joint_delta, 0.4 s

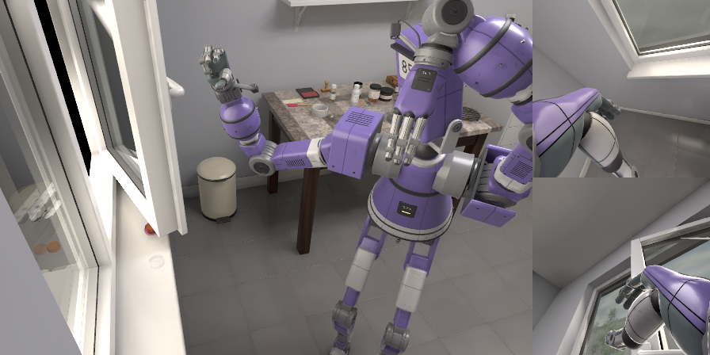R joints 25 60 73 108 120 -38 -12, 328 -482 1445, 89 44 8, 1 -21 98, 43, tips 15 18 125, 24 76 125, 6 76 125, -10 40 66. L joints 170 8 -74 71 109 -115 72, 350 -44 1411, -15 -1 -99, -99 0 15, 96, tips 15 12 123, 21 -106 124, 4 -106 125, -13 -107 122. Torso joints 431. Camera 1041 20 1783, -72 -36 -59, -47 88 2

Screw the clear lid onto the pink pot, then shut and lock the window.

R359493650574165509657499t500500500i500500500m500500500r500500500
